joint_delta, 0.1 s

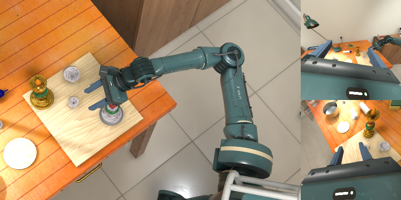R joints 87 77 -73 109 -89 57 6, 529 -320 208, 65 34 -68, 45 -89 -3, 49. L joints 82 36 -24 120 -109 71 11, 435 83 494, 67 -74 -7, -73 -62 -29, 110. Torso joints 253. Base. Camera 410 213 1687, -4 -36 -93, -97 -19 12

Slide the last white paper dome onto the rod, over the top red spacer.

R518477469425613488323504 L499498501500499502499500 B500500500
